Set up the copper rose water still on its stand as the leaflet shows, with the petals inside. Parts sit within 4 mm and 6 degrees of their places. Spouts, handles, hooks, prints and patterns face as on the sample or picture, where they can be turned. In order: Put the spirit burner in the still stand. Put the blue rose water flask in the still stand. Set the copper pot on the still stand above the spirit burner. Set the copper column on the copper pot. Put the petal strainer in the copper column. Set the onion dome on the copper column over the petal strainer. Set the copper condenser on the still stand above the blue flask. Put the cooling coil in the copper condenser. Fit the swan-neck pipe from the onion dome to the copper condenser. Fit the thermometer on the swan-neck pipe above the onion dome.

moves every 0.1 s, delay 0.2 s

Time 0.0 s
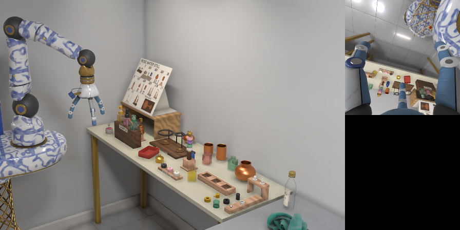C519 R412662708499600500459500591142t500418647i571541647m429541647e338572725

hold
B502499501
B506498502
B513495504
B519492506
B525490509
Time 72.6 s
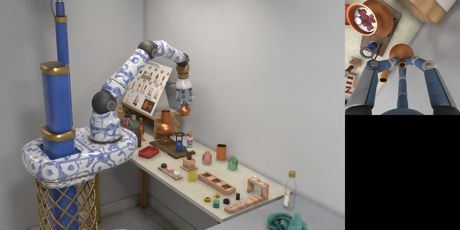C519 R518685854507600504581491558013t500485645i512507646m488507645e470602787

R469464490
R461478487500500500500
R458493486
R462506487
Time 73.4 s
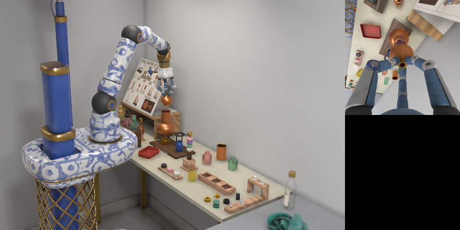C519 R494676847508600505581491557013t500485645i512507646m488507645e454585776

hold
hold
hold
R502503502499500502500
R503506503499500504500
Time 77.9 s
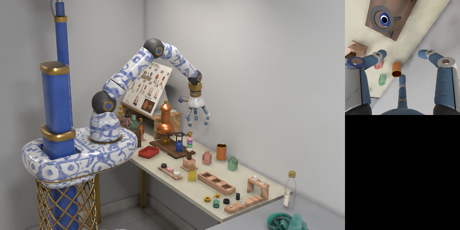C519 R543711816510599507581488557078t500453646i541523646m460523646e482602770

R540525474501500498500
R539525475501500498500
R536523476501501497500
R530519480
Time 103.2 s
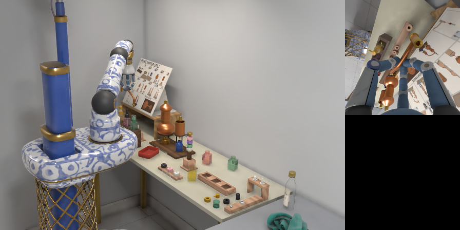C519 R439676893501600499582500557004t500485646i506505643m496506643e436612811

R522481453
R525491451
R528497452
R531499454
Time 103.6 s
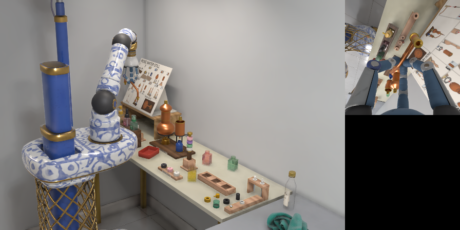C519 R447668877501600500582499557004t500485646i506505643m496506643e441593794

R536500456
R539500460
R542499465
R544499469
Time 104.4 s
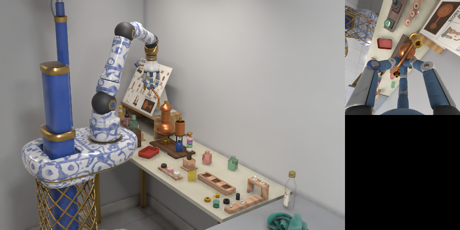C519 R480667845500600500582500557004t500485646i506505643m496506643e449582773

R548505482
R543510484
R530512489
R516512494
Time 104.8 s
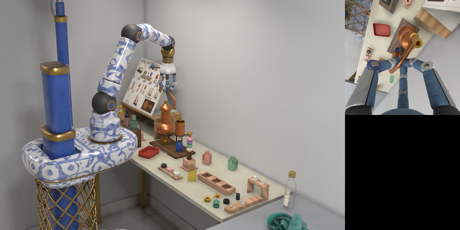C519 R503670836500600499582500557004t500485646i506505643m496506643e457585773

R505508498
hold
hold
R500499500
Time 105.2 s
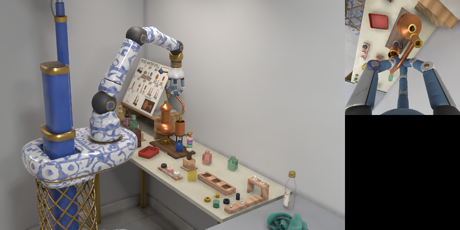C519 R507674835500600499582500557004t500485646i506505643m496506643e459587773

R499499500
R495502502499501499500
R489505505497503497500
R489506505
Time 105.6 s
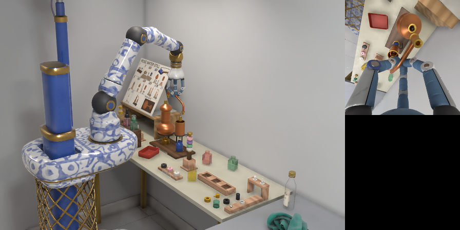C519 R507674835501600499583500556004t500485646i506505643m496506643e459586773

R493507502
R498507500
R499507500499501500500
R500507500
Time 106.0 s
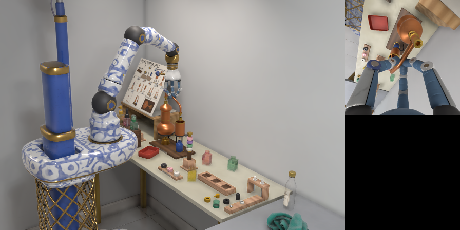C519 R503677836503600497584499555004t500485646i506505643m496506643e457587775

R500507500500500500500
R500507499
R500507500
hold
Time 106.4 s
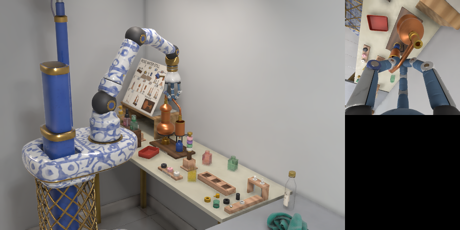C519 R503680836503600496584500554004t500485646i506506643m496505643e458587776

R500502500
hold
hold
R500500500t500524486
R500499500t500516490i486490488m514489488
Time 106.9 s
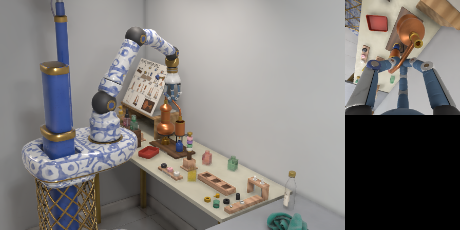C519 R503681836503600496584500554004t500485646i506505643m496505643e458588776

Rt500500497i504500499m495500499
Rt500487500i518508503m480508503
Rt500485501i520510504m479510504
Rt500486502i518509504m481509504
Rt500494501i508504502m492504502
Rt500499500i502501500
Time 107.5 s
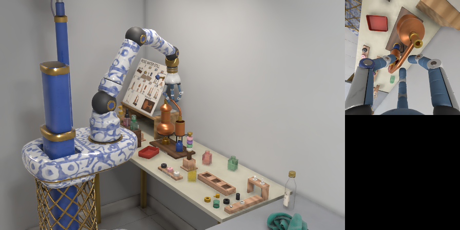C519 R503681836503600496584500554041t500470646i524514646m476514646e458588776

hold
Rt500501500
R500499500t500502500i497499500m503498500
R500491500t500505500i496498500m505497500
R500482500
R498473500t500503499i496497498m505497498
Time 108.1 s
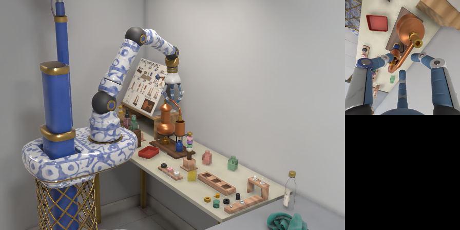C519 R503680836503600496584500554041t500471646i524514647m476514647e458587776

R494469500t500509497i488493495m513493494
R479473500t500502500i498499500m503498499
R463480502t500505499i495497499m506497498
R451485506501499500500t500496502i506503503m493504503
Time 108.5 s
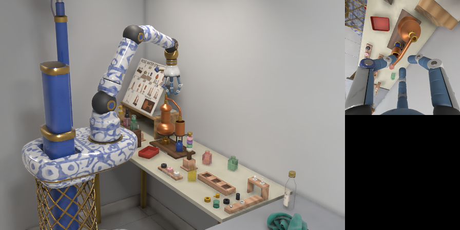C519 R498667836503600496584499554024t500478645i517510644m484509644e454584773

R448488511i505503502
R449491518
R451495525500500500500
R454502531501499500500
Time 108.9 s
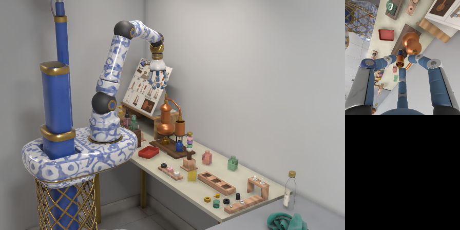C519 R479663841504600497584498555033t500475647i521512646m479512646e444580770

R460510534
R469520533
R477529529502499500500
R484535525
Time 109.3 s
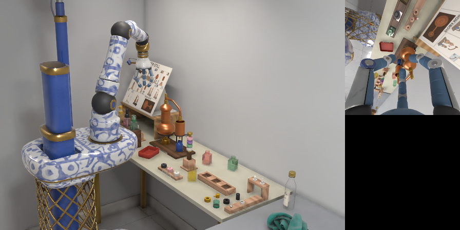C519 R462667855504600498583498555035t500475647i522513647m478513646e442583779

R489539522
R493541521
R494542518
R496544516502499500500
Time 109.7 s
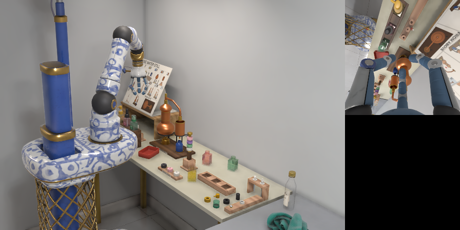C519 R456685866505600499583497556035t500475647i522513647m478513646e443590790

R498544516
R499544515
R499544515
R499544515
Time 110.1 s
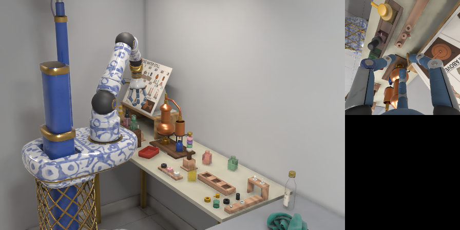C519 R455702872505600500582496557035t500475647i522513647m478513646e444600800

R499544514502500500500
R499541513e504527518
R499537512502499499500e504527516
R500528509e502521512
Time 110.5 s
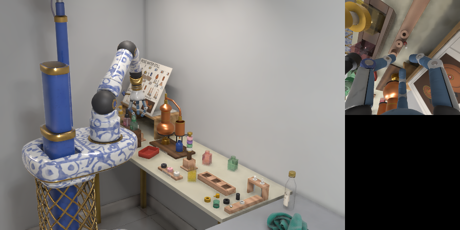C519 R454722878505600501582495557035t500475647i522513647m478513646e446612809

R499516505
hold
R500501500
hold
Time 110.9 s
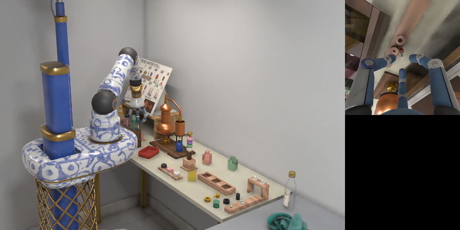C519 R454728880506600502582494558035t500475647i522513647m478513646e446618813

R500500500
R500501500t500503500i498499500m502499500
R500505500t500505500i496498500m504498500
R500510500t500505500
R500514500t500505500i496497500m504498500
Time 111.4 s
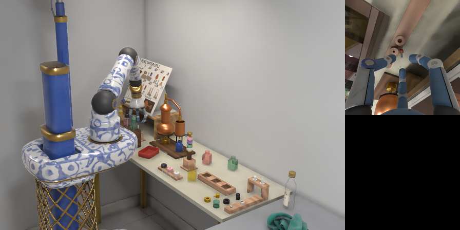C519 R454730880506600502582494558029t500478647i519511647m480511647e446619813

R500515500t500501500i499499500m501499500
R500516500500500501500t500507497i491495496m509495496
R500515500t500501500i498499500m502499500
R500513500t500503498i496498498m504498498
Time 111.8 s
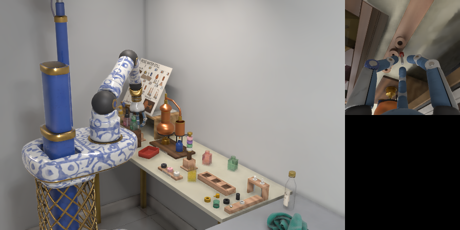C519 R454737880505600502582495558016t500484645i514508645m486508645e446623815

R500509500t500508496i490494495m509495495
R500505500t500501500i499499500m501499500
Rt500502500i496498499m504498499
Rt500494503i507504504m494504504
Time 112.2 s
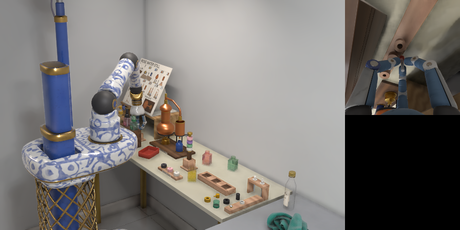C519 R454740880505600502582495558007t500487644i509505644m490506643e447625816

Rm495503503
hold
hold
hold
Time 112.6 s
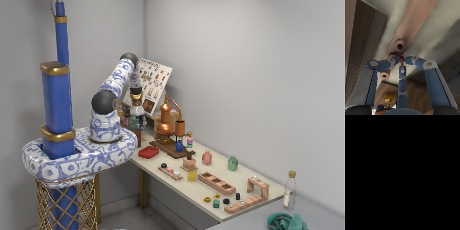C519 R454740880505600502582495558018t500483646i514508646m486508646e447625816

hold
hold
hold
Rt500502500i498499500m502499500
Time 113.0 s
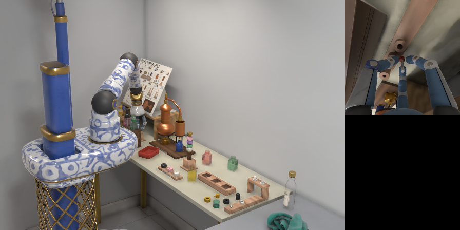C519 R454740880505600502582495558019t500483646i515509647m486509646e446625816

Rt500505500i495497500m504497500
R500500499
Rt500505500i495497500m504497500
Rt500504500i495497500m504498500
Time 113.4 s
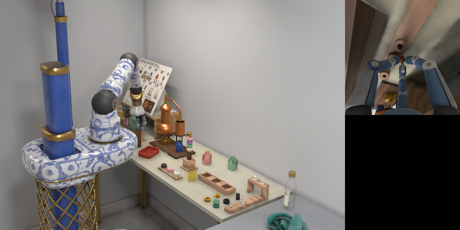C519 R454740880505600502582495558011t500487646i512507647m488507647e447625816

Rt500504500i495497500m505498500
Rt500505500i495497500m505497500
Rt500502499i496498498m503498498
Rt500506496i490494493m509495494
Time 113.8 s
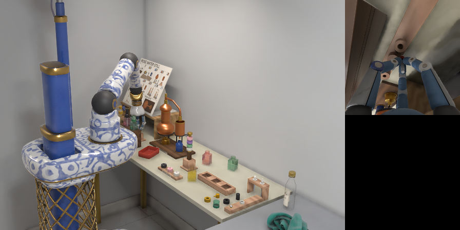C519 R454740880505600502582495558003t500491647i508505648m492505648e447625816

Rt500510494i485491489m514492490
Rt500511493i485491489m515492489
Rm514492490
Rt500511494i486492491m514492491
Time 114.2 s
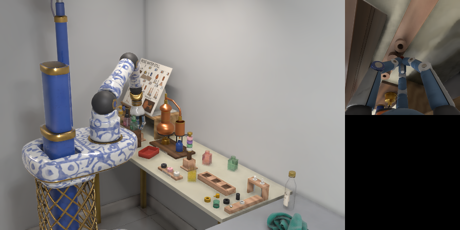C519 R454740880505600502582495558001t500491646i507503646m492504646e447625816

hold
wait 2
R500491500
R500483500
R500477499
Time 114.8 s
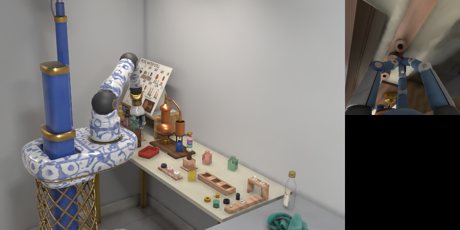C519 R454740880505600502582495558001t500491646i507503646m492504646e446624816

R500474500
R500473499
R501472497
R501465493
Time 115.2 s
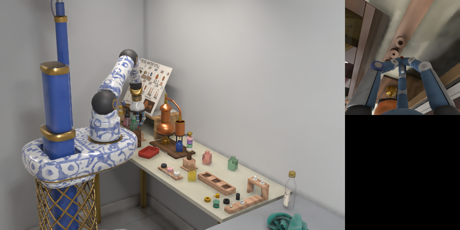C519 R454730880505600502582495558001t500491646i507503646m492504646e446618812

R501458489
R502452486
R502450485
R502449484
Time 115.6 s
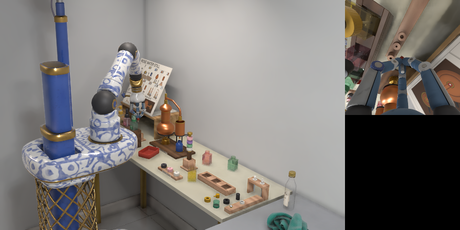C519 R454712876505600503582494557001t500491646i507503646m492504646e445606805

R502448483
R502448483
R503448483
R504450482
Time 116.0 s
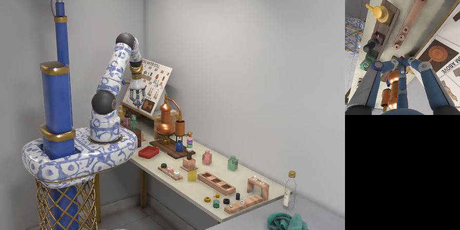C519 R455692870505600503582495557001t500491646i507503646m492504646e444593793

R504450481
R506450479
R509454476
R516462470
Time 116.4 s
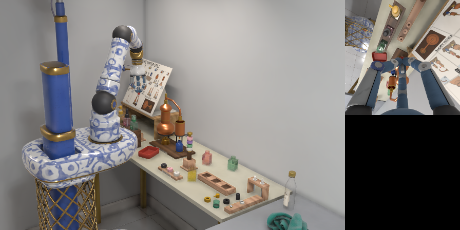C519 R456671862504600503582495557001t500491646i507503646m492504646e441584781

R523472466
R534485470
R544496477
R552501489
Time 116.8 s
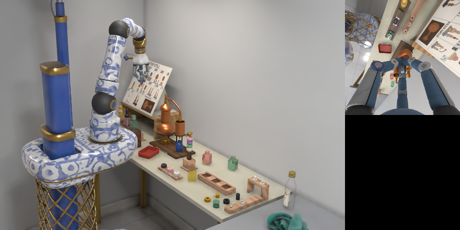C519 R464656850504600503582495557001t500491646i507503646m492504646e440579770

R553502499
R548507504500500499500
R539512505
R524514503
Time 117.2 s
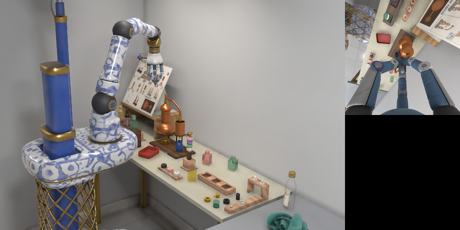C519 R485657846504600502582496557001t500491646i507503646m492504646e448582773

R511513501
R502507500
R500502500i486493491m513491491
hold
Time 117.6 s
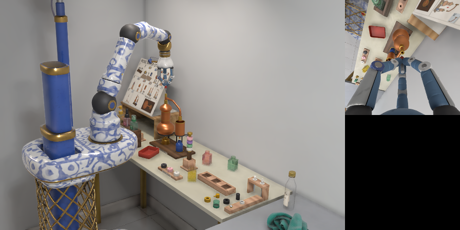C519 R494662847504600502582495557001t500491646i507503646m492504646e452584775

hold
R501504501500500502500
R502508502500500504500
R502510502
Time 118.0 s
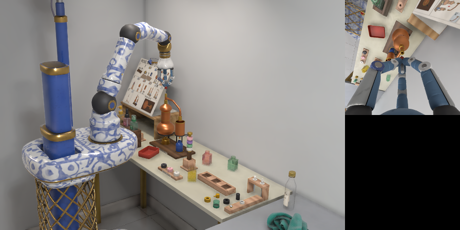C519 R494663847504600503582495557001t500491646i507504646m492503646e452585776

R501508501
R500507500
R500508499
R500508500
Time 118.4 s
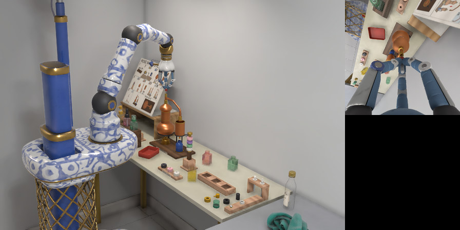C519 R495666848501600502582498557001t500491646i507504646m492503646e454586777

R500507500
R500506500
R500505500
R500503500
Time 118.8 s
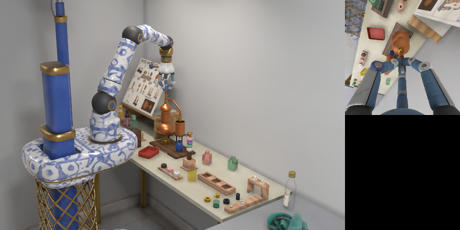C519 R495670848501600502582498557001t500491646i507504646m492503646e455587777

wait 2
R500501500t500506497i493496496m507496496
R500500500t500501500i499500500m501500500
Rt500499500i501500500m499500500
Rt500498500i501501500m499500500
Rt500498499i501501499m498501499
Rt500497500i502501500m498501500
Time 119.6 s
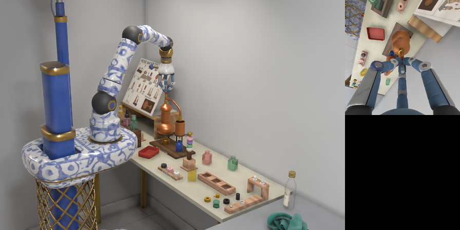C519 R494670848501600502582498557005t500489646i508504647m491504646e454587777

Rt500491500i509505500m492505500
R500498500t500486500i513508500m488508500
R500492500t500483500i516509500m485509500
R500485500t500483500i516510500m484510500
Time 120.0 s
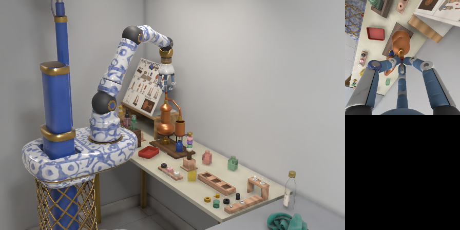C519 R494670848501600502582498557016t500482646i513507646m486507646e455587777

R500478499t500488501i513507501m488507501
R500472499i508505500
R497471495
R492474488t500499500m499501500
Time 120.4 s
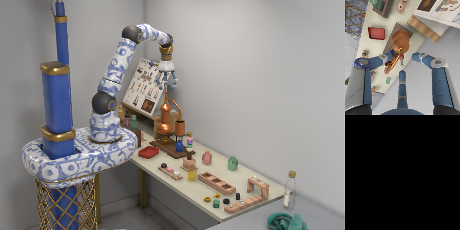C519 R494663848501600502582498557056t500463647i531518647m469517646e453585776

R483482476m499501500
R476490466
R473494461
R472496461
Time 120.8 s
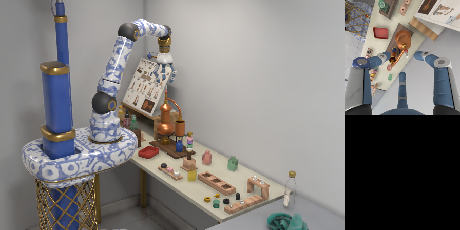C519 R490654841501600503582497557060t500462647i533519647m467519647e446579767

R475497465
R480498471
R487499481
R493499489
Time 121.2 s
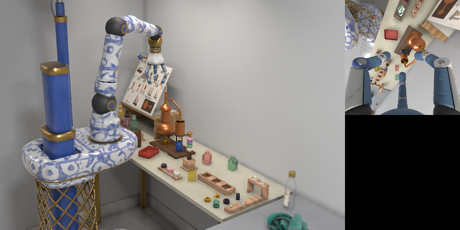C519 R478652824501600504582497557060t500462647i533519647m467519647e435574754

hold
R499500499
hold
R500500500
